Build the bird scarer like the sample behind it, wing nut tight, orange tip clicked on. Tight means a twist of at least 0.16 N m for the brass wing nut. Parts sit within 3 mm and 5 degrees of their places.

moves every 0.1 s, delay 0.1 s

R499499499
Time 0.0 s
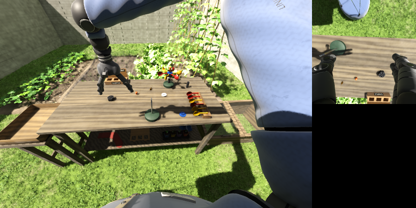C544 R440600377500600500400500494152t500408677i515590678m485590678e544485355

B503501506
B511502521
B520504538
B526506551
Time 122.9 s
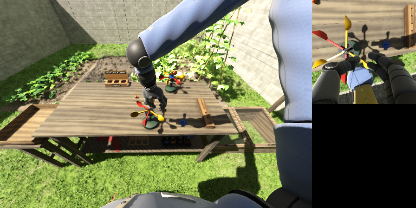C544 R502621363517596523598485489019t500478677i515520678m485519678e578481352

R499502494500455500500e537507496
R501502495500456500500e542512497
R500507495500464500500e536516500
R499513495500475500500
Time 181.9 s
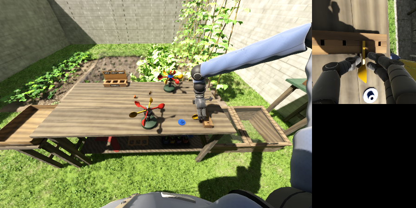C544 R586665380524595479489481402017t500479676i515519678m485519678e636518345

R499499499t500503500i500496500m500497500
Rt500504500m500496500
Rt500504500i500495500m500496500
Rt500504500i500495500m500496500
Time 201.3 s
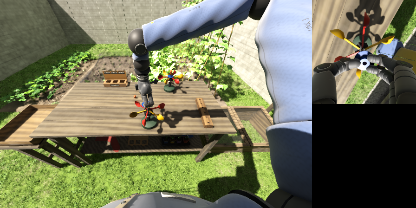C544 R482622369502600497541497409014t500480658i515517660m485516660e582498361

hold
hold
hold
R509500504
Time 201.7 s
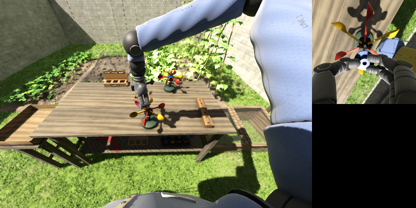C544 R479622369501600497541497409014t500480658i515517660m485516660e579497361

R520501507
R520503507
R513506503
R505509501
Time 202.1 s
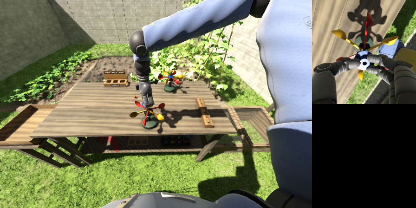C544 R485623371501600497541497409014t500480658i515517660m485516660e585498360

R500511499
R498513499
R499514499e498507504
R500515499e498510505
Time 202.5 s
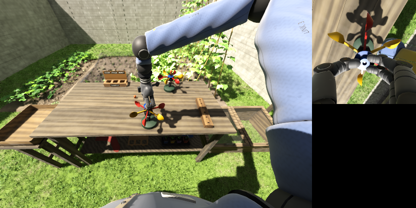C544 R486628372501600497542497409014t500480658i515517660m485516660e586502362

R499514498e499511505
R499513499
R499510499
R499505499
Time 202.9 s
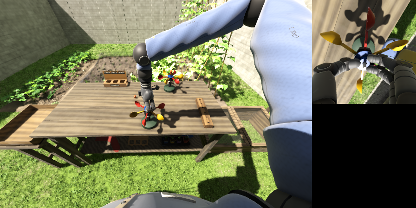C544 R486635372501600497542497409014t500480658i515517660m485516660e585505363

hold
hold
Rt500502500i500497498m500497498
Rt500501500i500499499m500499499
Rt500499500i500501500m500501500
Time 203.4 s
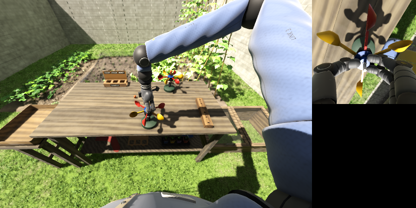C544 R486636372501600497542497409014t500480658i515517660m485516660e584506364

Rt500498500i500502500m500502500
Rt500496500i500503500m500504500
Rt500495500i500505500m500505500
hold
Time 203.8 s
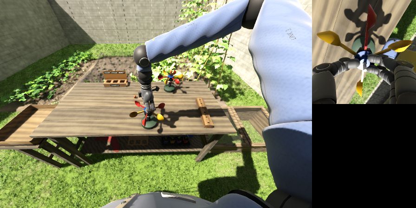C544 R486636372501600497542497409018t500478658i515518660m485518660e584506364

Rt500497500i500504500m500503500
Rt500498500m500502500
Rt500498501
Ri500501501
Rm500501501
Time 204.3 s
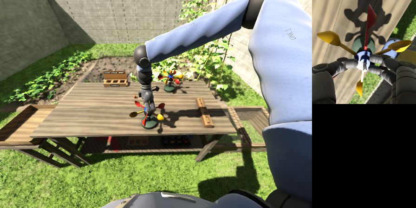C544 R486636372501600497542497409027t500474657i515523659m485522659e584506364

hold
Rm500499500
Rt500501500m500499500
Ri500499500
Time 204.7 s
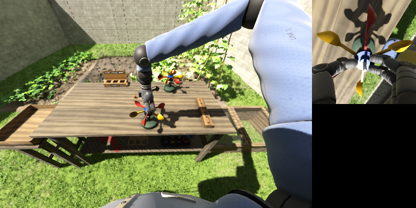C544 R486636372501600497542497409028t500473658i515523660m485523660e584506364

R499498499t500499500i500503500m500503500
R499488499t500498501
R499476500
R499465505500499500500t500500501i500501500
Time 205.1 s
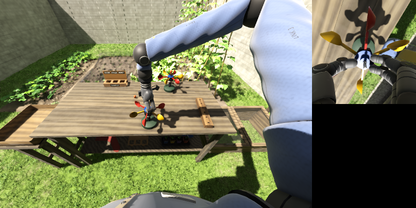C544 R486633372501600497541497409031t500472658i515526660m485525660e585505363

R498463513500497500500t500501500e503479490
R497476533500494500500e496487495
R497493552500491500500e488499502
R497505562501490500500e483507507
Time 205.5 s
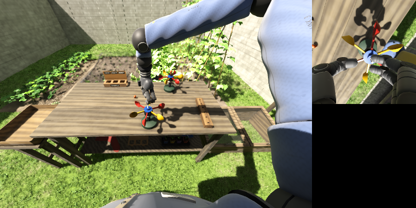C544 R486622383501600497547497412031t500473659i515526660m485525660e585498360

R497508563501490500500e480509508
R497509561502490500500e477511509
R497510560502490500500e475513509
R497515558502490500500e472517511
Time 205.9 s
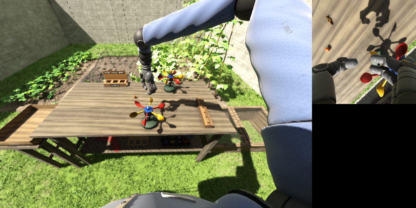C544 R485626410501600497560497420031t500473659i515526660m485525660e577500362

R497521557502491500500e470521512
R497530553502491500500e470528513
R497537549502492501500e470533513
R497541546502492501500
